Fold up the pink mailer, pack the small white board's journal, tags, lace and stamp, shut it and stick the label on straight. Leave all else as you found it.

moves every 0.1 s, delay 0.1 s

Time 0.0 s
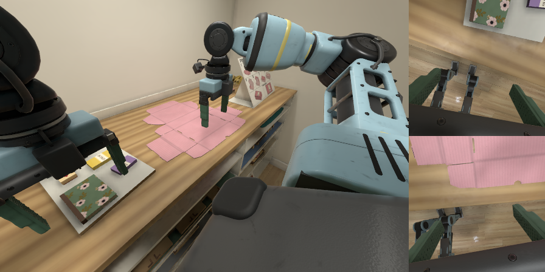C536 R505557359500600500557500582110e580513344 L447555288500600500556500583110e414511220 E444536

hold
R500498500 L500498500
R500493500e501491498 L500493500e499501502
R500486500e501483497 L501486500e499498503
R500480500e501477496 L501481500e500492502
R500476499500500501500e501474496 L500476500500500501500e502488501
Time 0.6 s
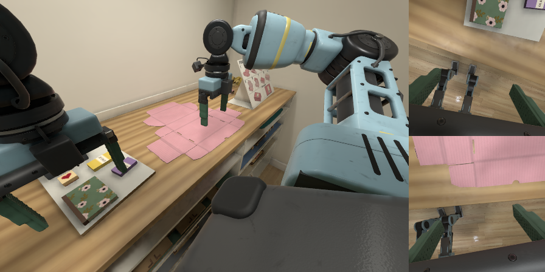C536 R505556359500600500556500583110e580513343 L447554288500600500556500583110e413514221 E444536

R500475500e501472495 L500474500e503484501
R501477500e501473496 L500477499e503483499
R501478500e500474497 L500478499e503483499
R500477500501500500500e501474497 L500477500501500500500e503481499
R500477500e501473496 L500478500e504480498
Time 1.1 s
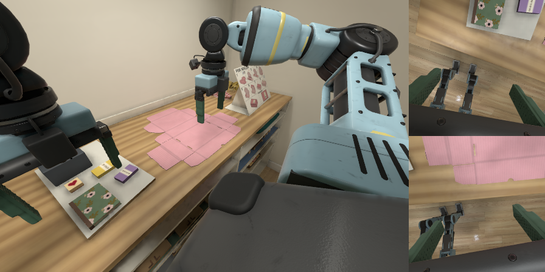C536 R502555361499600500557500582110e577511343 L444552290499600500556500583110e412518224 E444536

R500480500e501474496 L500480500e504481498
R500480500e501475497 L500480500e505481499
R500478500500500501500e501473496 L501478500500500501500e506479498
R501479500e502472495 L501479500e507479498
R501481500e501472496 L501480500e507480497
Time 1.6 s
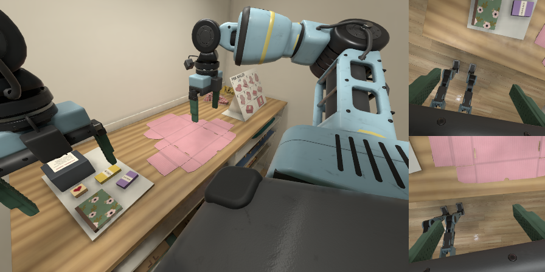C536 R497556364498600501557500582110e572509344 L439553294498600501556500583110e409520226 E444536

R500479500e500470495 L500479500e508479496
R500479500e499469494 L500479500e509478496
R500482499e498471495 L500482500e510481496
R500485500500500499500e497472495 L500486500e511483495
R499490501e495474495 L499491501500500499500e512486495
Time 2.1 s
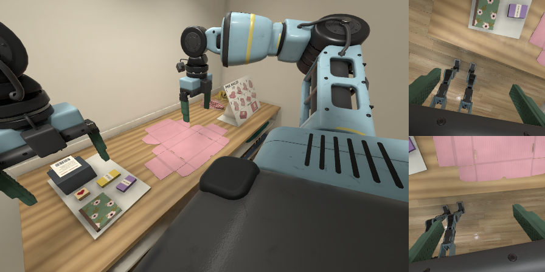C536 R489559370498600501557500582110e564507347 L431556299498600501556500583110e406523230 E444536

R498499501499500499500e495486498 L498500501499500498500
R498503501 L498504501
R500504501
hold
L501496499
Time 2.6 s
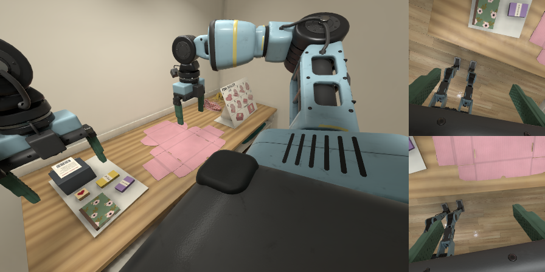C536 R485563373500600500557500582110e558505349 L426561302500600500556500583110e405525231 E444536

hold
E508501
E529505
E561511
E595517
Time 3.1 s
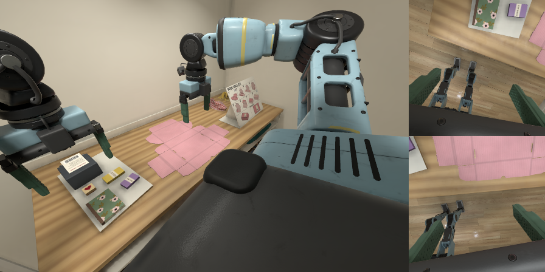C536 R494563374500600500562500579110e565505345 L431561307500600500562500579110e405524237 E448537

E621521
E634523
E633523
E618521
R500499500 E590516
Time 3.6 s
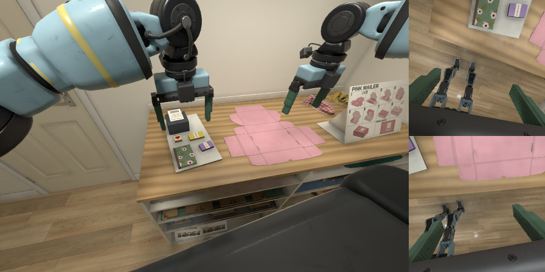C543 R581561347500600500597500525110e620503281 L490558332500600500597500525110e427522293 E486543

E555510
hold
hold
hold
hold
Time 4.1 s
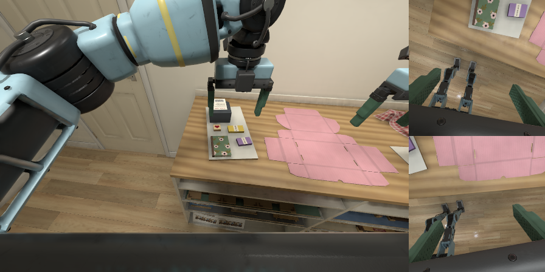C546 R607560323500600500600500500110e628502249 L516558331500600500600500500110e445521309 E500546

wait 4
R501499499500501500500
R503499498
R505499497500502501500
R506499495501503501500
R507499494501504502500e504502491
R507499493501504502500
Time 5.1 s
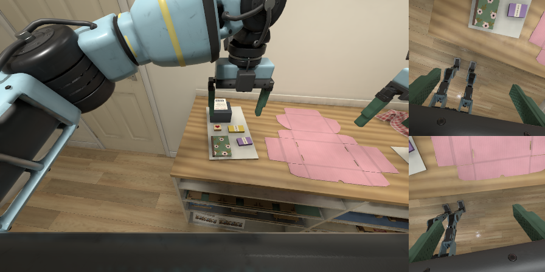C546 R609559321499600501600501497110e630503246 L516558331500600500600500500110e445521309 E500546

R508498493501505502500
R508500492500505503500
R509500491501506503500e506507487
R509500490501506504500e505506485
R508501490501506505500
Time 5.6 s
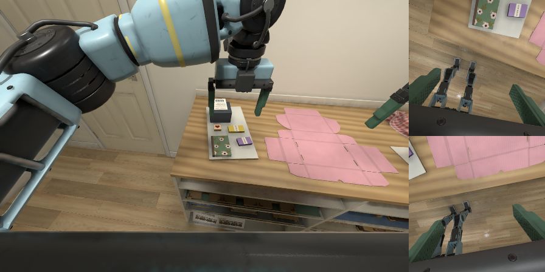C546 R613559318494600503599506487110e633507241 L516558332500600500600500500110e445521309 E500546

R507502490501506505500
R506503490501506505500e507512486
R504505490500506506500e507514487
R502505491500506506500e507517489
R500507492500506507500
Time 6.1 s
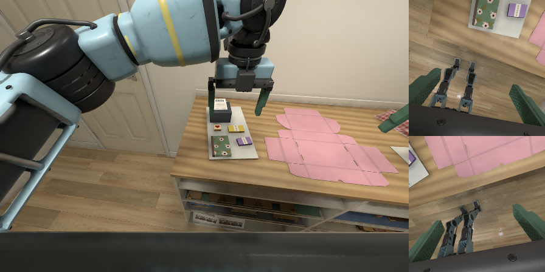C546 R617560312484599506596517476110e637514233 L516558331500600500600500500110e445521309 E500546

R498507493500505508500
R496507494500504508500e507522492
R493508495500503508500e506522497
R490508497500502508500e505522500
R487508499499501508500e505525503
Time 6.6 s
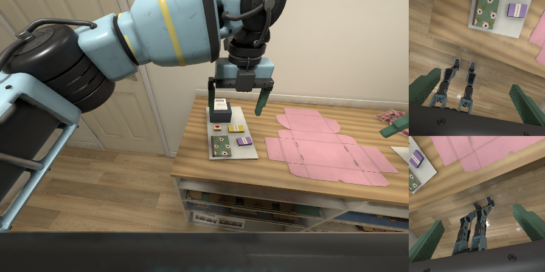C546 R615564309471595509590530468110e640525229 L516558331500600500600500500110e445521309 E500546

R484506501499501507500e504525506
R482505503499500507500e503523508
R479505504499498507500e502521511
R477502505499497507500e501520514
R475502505499497506500
